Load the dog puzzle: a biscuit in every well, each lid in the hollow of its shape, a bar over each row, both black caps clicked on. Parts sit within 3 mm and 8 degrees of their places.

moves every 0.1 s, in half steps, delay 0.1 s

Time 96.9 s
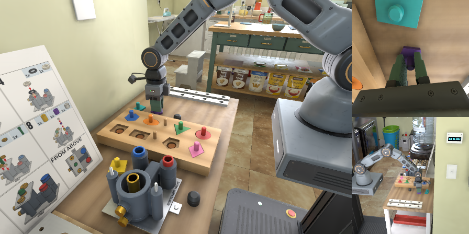C533 R484592406500600500520500598013e546490384

hold
hold
R500494500
R500482500
R501462496500502500500
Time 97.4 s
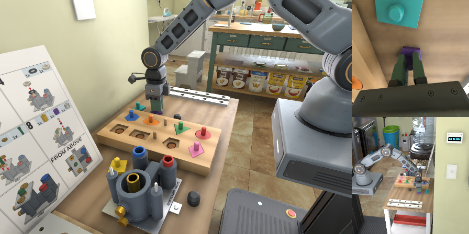C533 R484591406500600500520500598013e546489383

R504440487500504500500
R510432467500506500500
R515436444500506500500
R519450423500506500500
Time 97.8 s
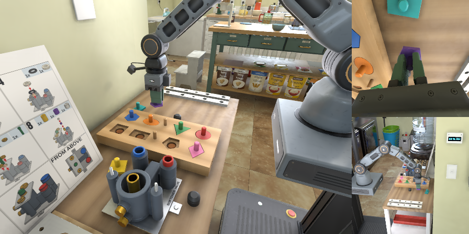C533 R486577398500600501524499597013e552480378

R521466413498506498500
R525482408498506498500
R527492406500506500500
R526498404500506500500
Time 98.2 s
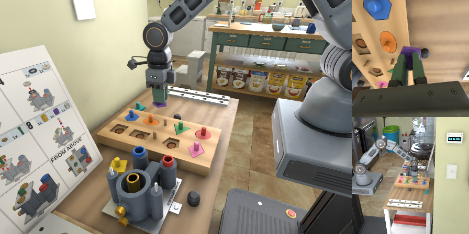C533 R490572382500600500528500596013e558473369

R524500404498506500500
R525504406498508498500
R525510408500508498500
R522522419500506500500
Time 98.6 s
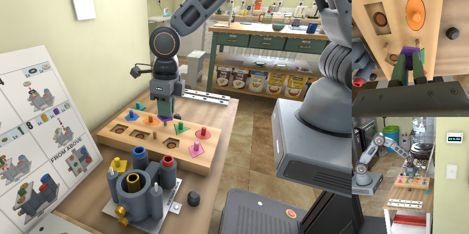C533 R496573359501600501534499594013e561470360

R517538441
R510540469498502500500
R502532486
R500518496500502500500
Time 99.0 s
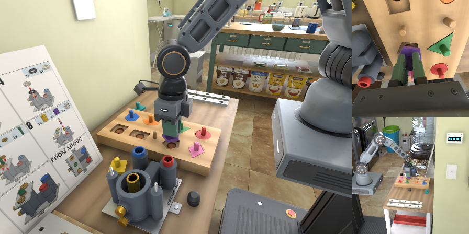C533 R499580350500600500536500593012e558472356

R500508500
hold
hold
hold
R500504502
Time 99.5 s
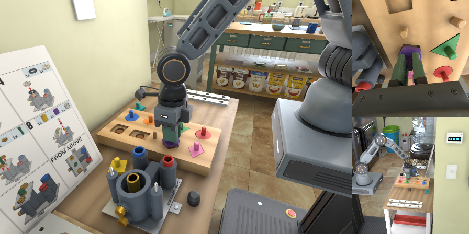C533 R499582350500600500536500593012e558473356

R502508502
R502510500
R500510500
R500510500
